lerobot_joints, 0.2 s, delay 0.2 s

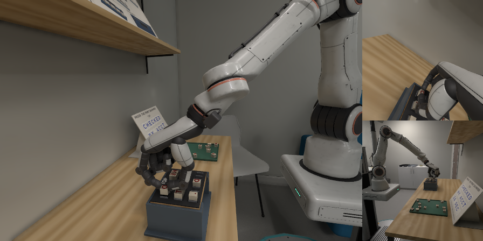R joints -37 10 117 -57 34 68, 562 305 107, 3 4 -100, 100 -1 3, 5, tips 24 48 155, 25 83 157, 9 64 89, -15 61 80, -31 59 72. Torso joints 440. Base. Camera 418 679 379, 24 -94 -24, -97 -24 -3
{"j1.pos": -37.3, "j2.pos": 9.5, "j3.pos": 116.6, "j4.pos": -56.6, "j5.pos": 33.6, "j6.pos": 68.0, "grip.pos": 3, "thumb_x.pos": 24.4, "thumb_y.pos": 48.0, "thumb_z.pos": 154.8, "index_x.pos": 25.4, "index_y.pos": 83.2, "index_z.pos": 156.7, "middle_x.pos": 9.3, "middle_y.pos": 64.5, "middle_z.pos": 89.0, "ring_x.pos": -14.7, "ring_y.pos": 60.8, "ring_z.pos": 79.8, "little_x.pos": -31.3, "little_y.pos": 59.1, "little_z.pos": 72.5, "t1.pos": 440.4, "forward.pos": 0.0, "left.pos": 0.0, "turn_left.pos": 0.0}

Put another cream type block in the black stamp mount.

{"j1.pos": -37.2, "j2.pos": 9.8, "j3.pos": 116.7, "j4.pos": -57.0, "j5.pos": 33.1, "j6.pos": 68.9, "grip.pos": 0, "thumb_x.pos": 25.4, "thumb_y.pos": 55.5, "thumb_z.pos": 151.4, "index_x.pos": 26.7, "index_y.pos": 75.9, "index_z.pos": 153.2, "middle_x.pos": 9.3, "middle_y.pos": 64.0, "middle_z.pos": 89.4, "ring_x.pos": -14.6, "ring_y.pos": 60.9, "ring_z.pos": 79.7, "little_x.pos": -30.3, "little_y.pos": 58.6, "little_z.pos": 72.9, "t1.pos": 440.4, "forward.pos": 0.2, "left.pos": 0.0, "turn_left.pos": 0.0}
